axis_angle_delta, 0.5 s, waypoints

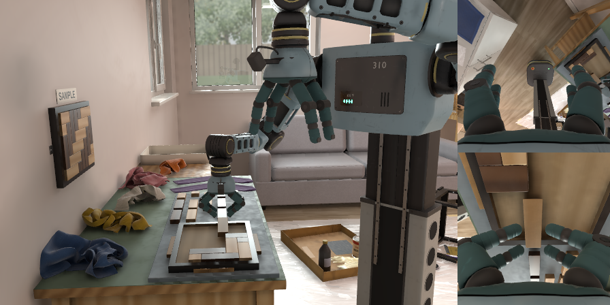R 345 -330 65, 0 0 -100, 76 -65 0, 29, tips 19 -23 109, 19 23 109, -19 23 109, -19 -22 109. L 560 109 396, 0 0 -100, 0 -100 0, 112, tips 19 66 131, 19 -66 131, -19 -66 131, -19 66 131. Camera 1074 537 491, -65 -74 -20, -75 66 -2

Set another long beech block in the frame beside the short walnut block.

right position: -0.1 0.1 -3.5; rotation: -0.78 0.63 0.02 6.0; gripper: 2.9; thumb: 0.0 0.1 0.0; index: 0.0 0.1 0.0; middle: 0.0 0.0 0.0; ring: 0.0 0.0 0.0
left position: 0.0 0.0 0.0; rotation: -0.35 0.03 0.94 0.1
